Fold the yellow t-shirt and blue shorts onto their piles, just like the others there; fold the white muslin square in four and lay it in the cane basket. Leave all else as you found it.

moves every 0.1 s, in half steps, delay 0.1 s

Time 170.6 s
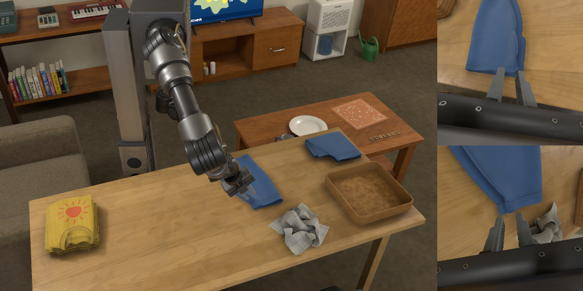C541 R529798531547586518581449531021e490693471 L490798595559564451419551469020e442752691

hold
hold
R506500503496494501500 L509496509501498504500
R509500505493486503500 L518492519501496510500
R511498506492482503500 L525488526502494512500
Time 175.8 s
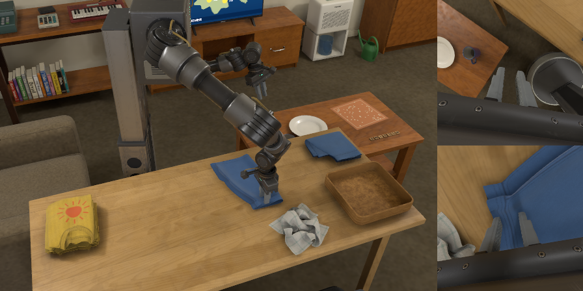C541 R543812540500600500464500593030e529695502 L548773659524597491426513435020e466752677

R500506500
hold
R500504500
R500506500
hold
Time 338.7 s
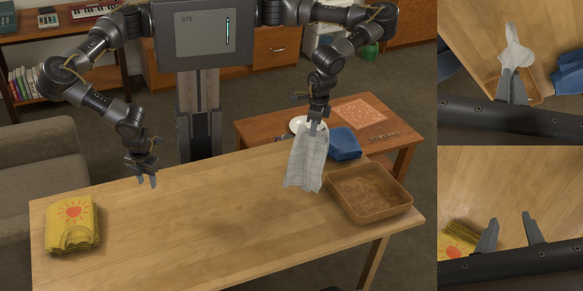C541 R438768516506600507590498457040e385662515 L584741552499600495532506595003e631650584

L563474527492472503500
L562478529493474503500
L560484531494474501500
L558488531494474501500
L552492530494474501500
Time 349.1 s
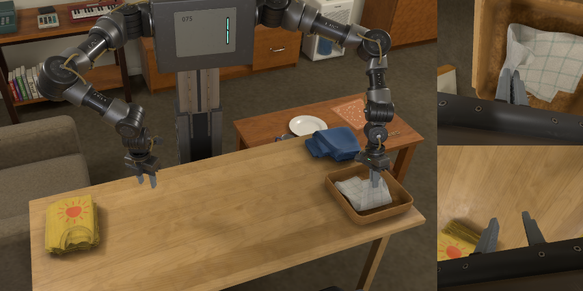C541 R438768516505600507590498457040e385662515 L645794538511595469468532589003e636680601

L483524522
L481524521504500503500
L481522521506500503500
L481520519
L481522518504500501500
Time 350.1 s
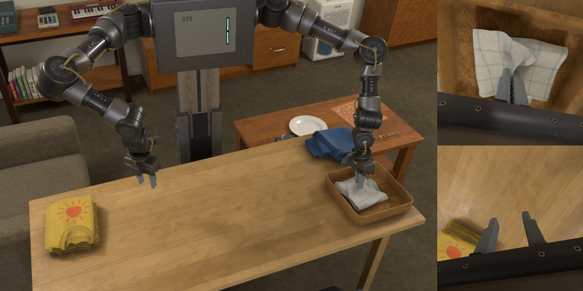C541 R438768516505600507590498457040e385662515 L635805548508597478467524591003e634686600

L483514508504500501500
L485512508504500501500
L491506505
L496502501
hold
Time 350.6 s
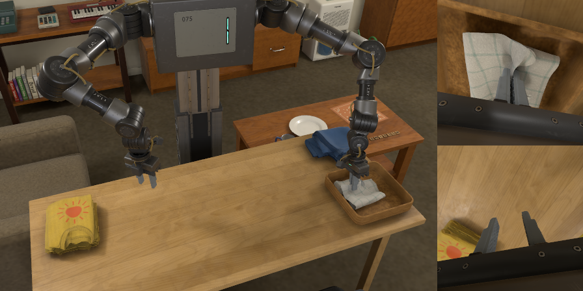C541 R438768516505600507590498457040e385662515 L631808550508598480467521592003e633688598

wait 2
L500500500
L500502502
L499504504
L499504504
L500504502
L498504502
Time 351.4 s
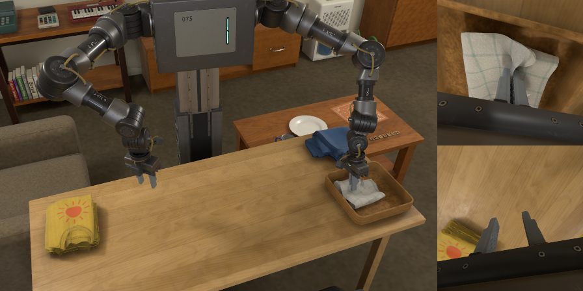C541 R438768516505600507590498457040e385662515 L631809550508598481467521592003e633689598

hold
L500502500
L500504500
hold
L500504500
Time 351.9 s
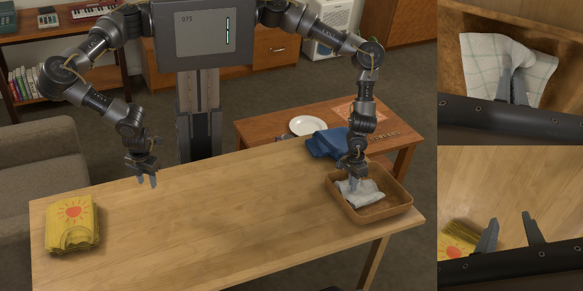C541 R438768516505600507590498457040e385662515 L631810550508598481467521592003e632689598

hold
L500502502
L500502502
L500504500
L500504500
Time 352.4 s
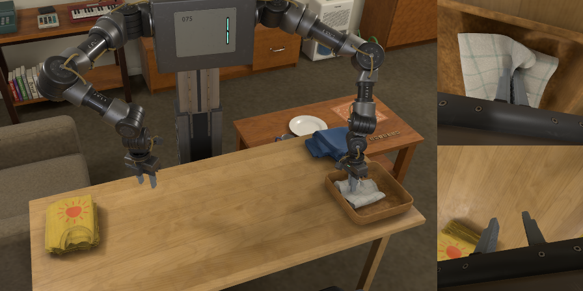C541 R438768516505600507590498457040e385662515 L631811550508598481467521592003e632690598

hold
hold
L500500500
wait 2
L500502500
L500506500
L500510500
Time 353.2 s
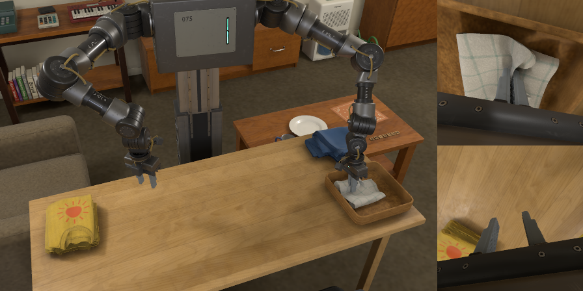C541 R438768516505600507590498457040e385662515 L631811550508598481467521592003e632690598

L500512500
hold
hold
hold
hold
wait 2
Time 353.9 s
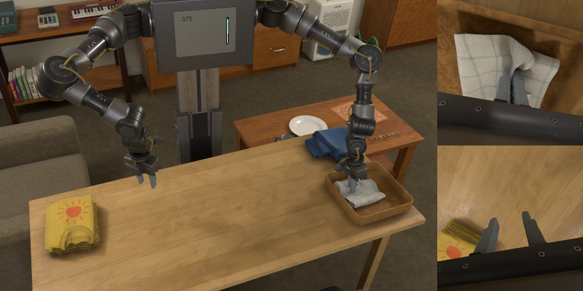C541 R438768516506600507590498457040e385662515 L631813550508598480467521592003e631692597

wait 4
L502504500
L504504503
L508504503
L512504504
L514504504
L512504504
L511504506
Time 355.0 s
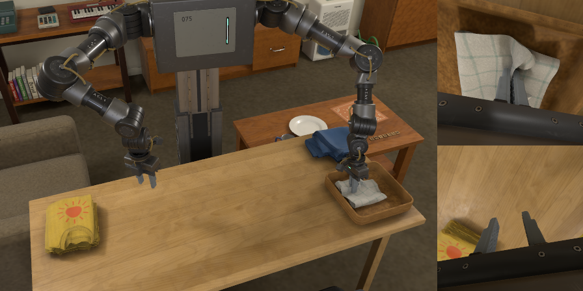C541 R438768516506600507590498457040e385662515 L633813551507598480467521592003e631692598

L511504506
L511504506
L512504504
L514504504
L513504506
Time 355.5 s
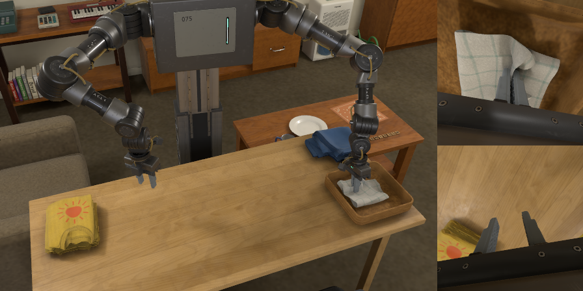C541 R438768516506600507590498457040e385662515 L635813551507598480467521592003e632692598

L513504506
L511504506
L511504506
L511504506
L512504504
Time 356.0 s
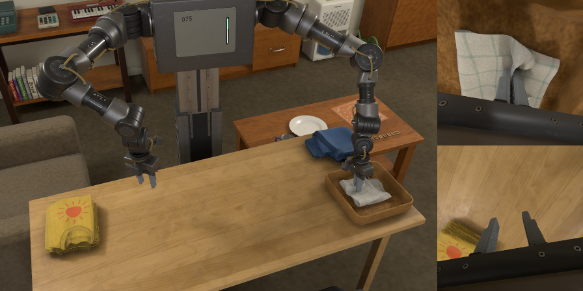C541 R438768516506600507590498457040e385662515 L637813552507598480467521592003e632691599

L512504504
L511504506
L513504506
hold
L506506503
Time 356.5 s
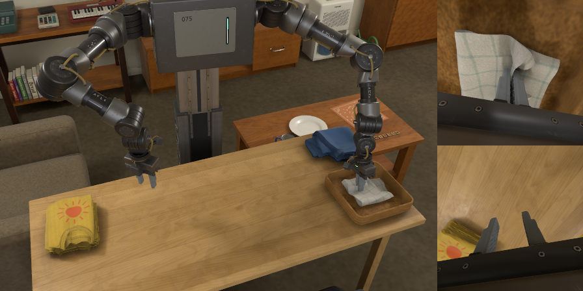C541 R438768516506600507590498457040e385662515 L640813553507598480467521592003e632691600

hold
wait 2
L498504500
L496504497
L492506497
L489504494
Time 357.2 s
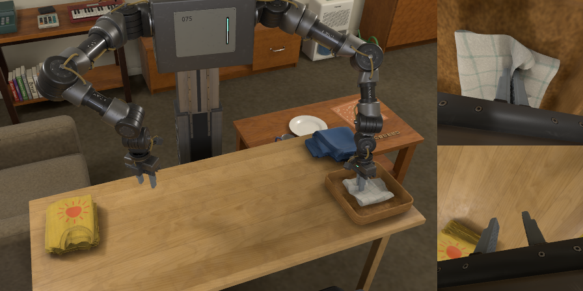C541 R438768516505600507590498457040e385662515 L640813553508598481467521592003e632691600

L487504494
L487504494
L489504494
L489504494
L489504494
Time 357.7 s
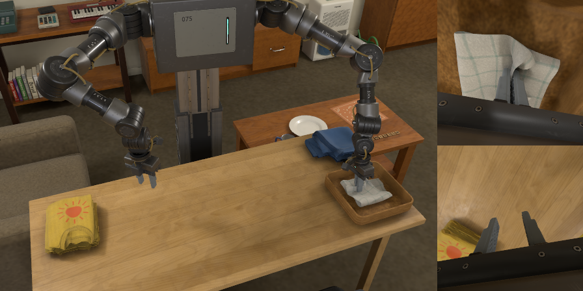C541 R438768516505600507590498457040e385662515 L638813552508598481467521592003e632692599

L489504494
L489504494
L489504494
hold
hold
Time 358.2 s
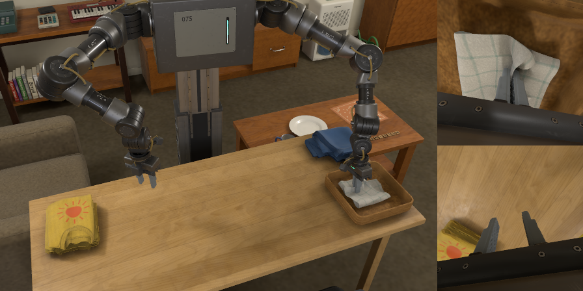C541 R438768516505600507590498457040e385662515 L636813551508598481467521592003e631692598

hold
L498496500506500503500
L498490500511502506500
L498484500515502508500
L498482500517500509500
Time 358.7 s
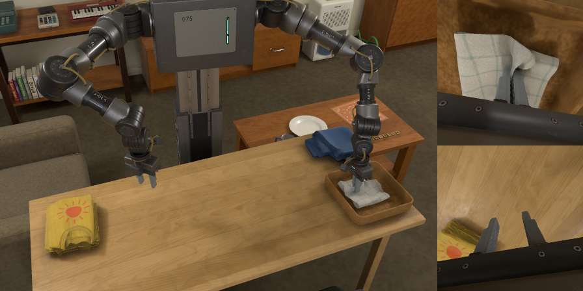C541 R438768516505600507590498457040e385662515 L635812550505599485467516593003e631691597

L498484502517500507500
L499488504516500504510
L497494508510500501509
L497498510504500501521
L496500512
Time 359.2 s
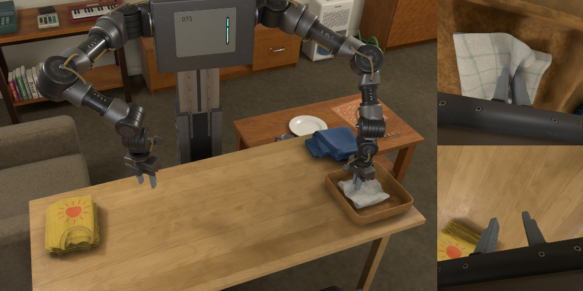C541 R438768515505600507590498457040e385662515 L634809551501600497467503594012e630690592

L496500512500500500524
L494500511
L494500511500500500519
L496500512
L496500512
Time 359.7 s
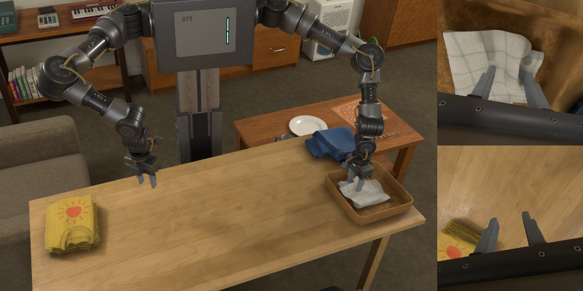C541 R438768516505600507590498457040e385662515 L633809554501600497467503594048e631689594

hold
L499498504
L500490502
L500480502
L498470500
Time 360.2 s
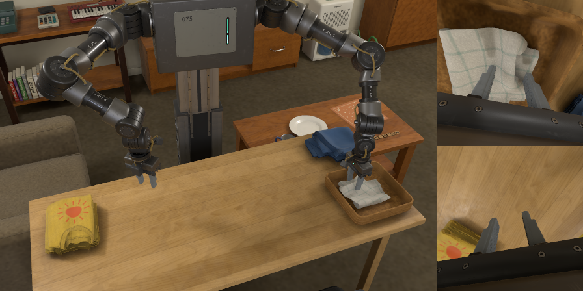C541 R438768516505600507590498457040e385662515 L633807556501600497467503594048e632688595

L500464500
L500460502
L500462500
L500476502
L500492500
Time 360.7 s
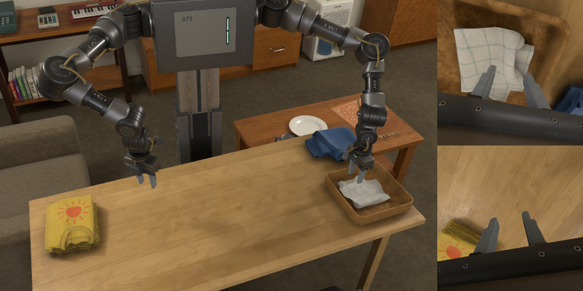C541 R438768516505600507590498457040e385662515 L633798556501600496467504594048e635682599

hold
hold
hold
L506500503500492500500
L511498506500482500503
L515498510500476502500
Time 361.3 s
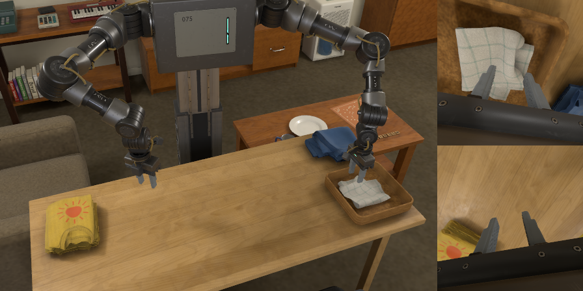C541 R438768516505600507590498457040e385662515 L633798556501600497465503594048e635682599

L517498510502476502500
L519500511502474500500
L519498509502470500500
L518498513502468500500e503496507
L518500513502468502500e502496502
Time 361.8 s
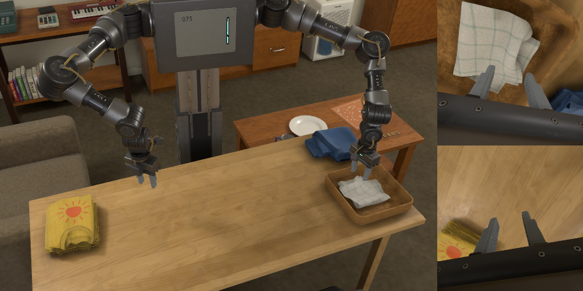C541 R438768516505600507590498457040e385662515 L638798558501600498445502583051e636682601

L520500513502466502500
L520500513502464500503
L522500513502464500500
L520502513500466500500
L520504513500466502500
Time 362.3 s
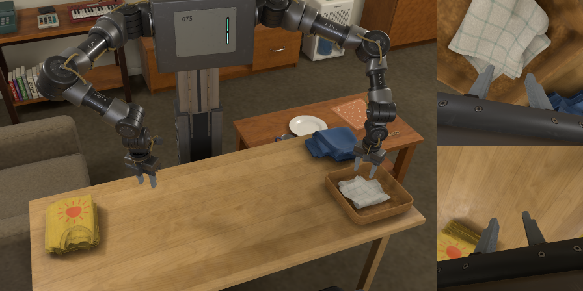C541 R438768516505600507590498457040e385662515 L643798562500600500422500563054e636682603

L519506511500466502500
L517510510502468500500
L515512508500470500500
L513514508500472500503
L515514508500474500500
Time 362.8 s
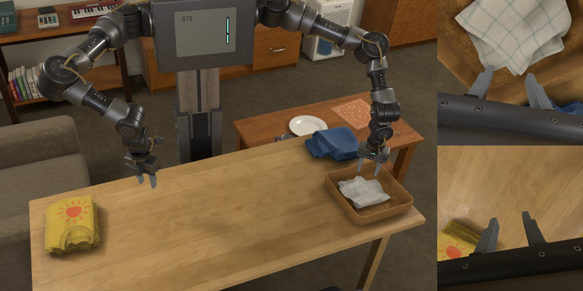C541 R438768516505600507590498457040e385662515 L647800565499600500407499538054e636684605

L511512508500476500500
L509510507500480502500
L505506505500488500500
L502502502500496500500
hold
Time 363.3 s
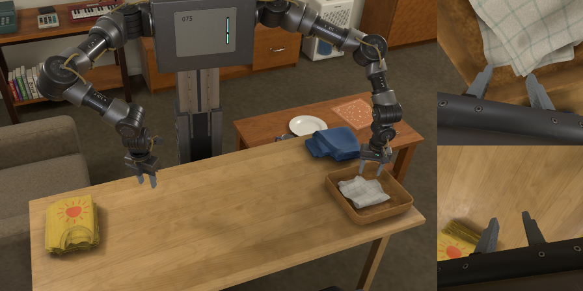C541 R438768516505600507590498457040e385662515 L650803566499600500402499520057e635687605

hold
hold
L502506500
L502512502
L501516504
L502518502
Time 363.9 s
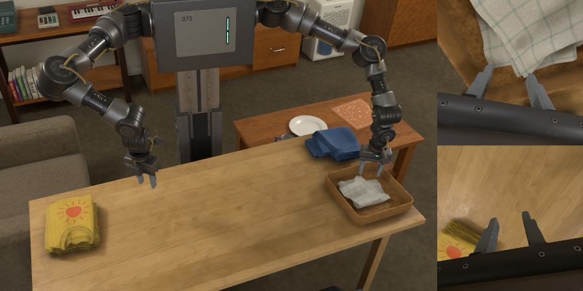C541 R438768516505600507590498457040e385662515 L651804567499600500402499519057e635688605

L502520502
L502522502
L500522502
L500520500
L500518500
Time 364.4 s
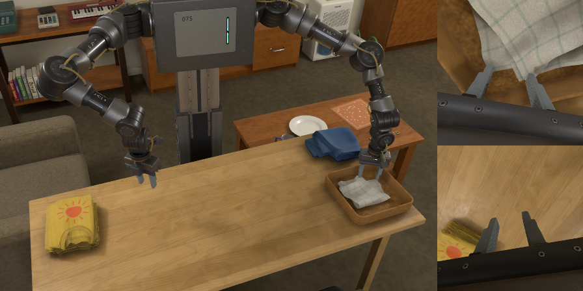C541 R438768516505600507590498457040e385662515 L651810567499600500402499519057e633692603

L500514500
L500508500
hold
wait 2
L500502500
L500504500
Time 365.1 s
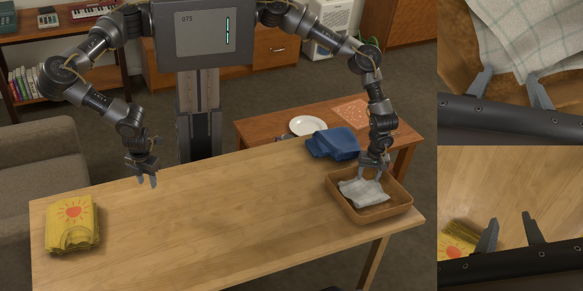C541 R438768516505600507590498457040e385662515 L651812567499600500402499519057e632694602

L500506500
L500506500
hold
L500504502
hold
hold
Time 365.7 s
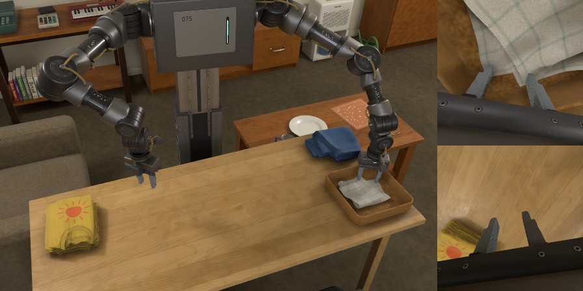C541 R438768516506600507590498457040e385662515 L651813567499600500402499519057e631695601

L500506500
hold
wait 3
L500506502502500500500
hold
hold
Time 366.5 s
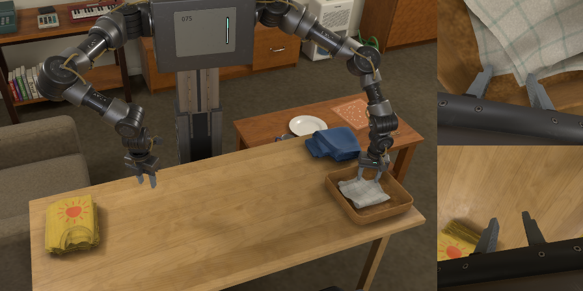C541 R438768516506600507590498457040e385662515 L651813567498600500402498519057e631696601

L500504500500500500495
L502506500
L504506501500500500490
L506506501
L506506499502500500497
L508506499
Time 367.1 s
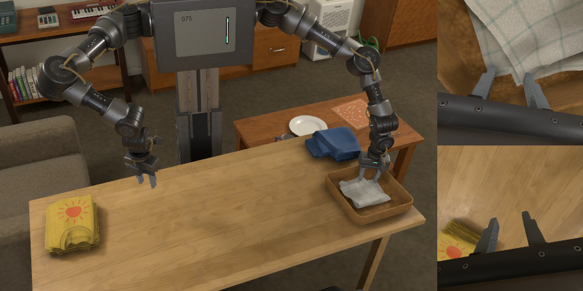C541 R438768516506600507590498457040e385662515 L651813567498600500402498519047e631696601

L506506499500500500495
L506506499
L506506501500500500495
L506506499
L506506499502500500496
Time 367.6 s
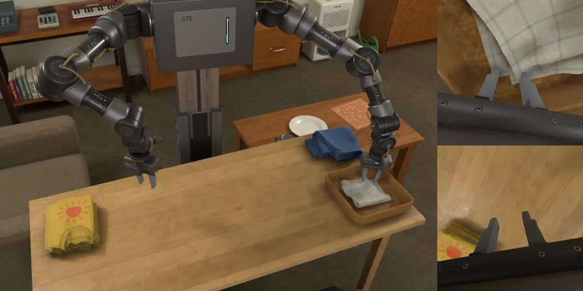C541 R438768516506600507590498457040e385662515 L653813567497600500402497519035e630696600

L508506499
hold
hold
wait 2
L504506501500500500495
L506506501
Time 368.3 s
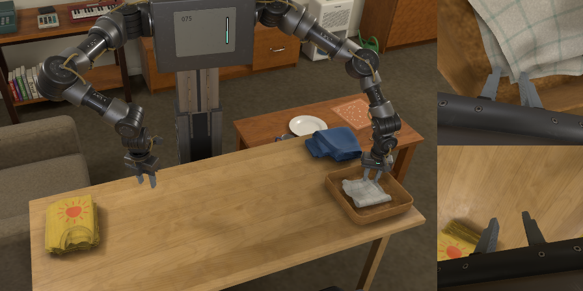C541 R438768516506600507590498457040e385662515 L653813566497600500402497519032e629697599

L506506501500500500490
L506506499
L506506499502500500496
L506506499
L506506499502500500495
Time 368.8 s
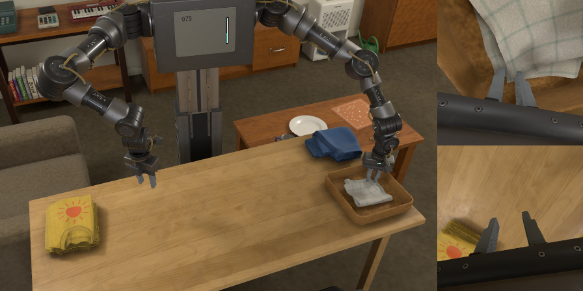C541 R438768516506600507590498457040e385662515 L655813566496600501402496519019e629698598

L506506501
L506506501500500500500
L506506501
L504506501500500500500
hold
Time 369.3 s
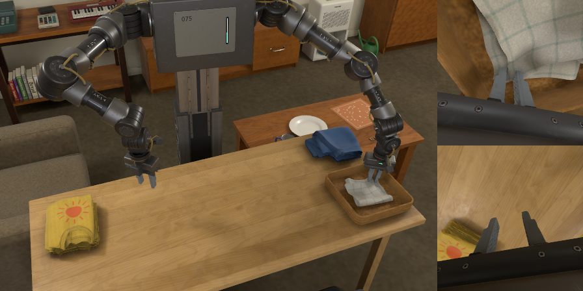C541 R438768516506600507590498457040e385662515 L656813566496600501402495519014e628698597

hold
L502482500
L500464500500502500500
L496458499500510498500
L488462498501518496500
L479464495499526496500
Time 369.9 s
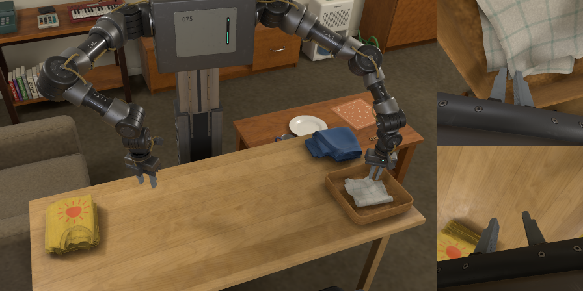C541 R438768515505600507590498457040e385662515 L655808566496600501402496522014e632693600

L471468490499528496500
L467476489499530496500
L469484490501532496500
L469488488500534498500
L471488488500536500500
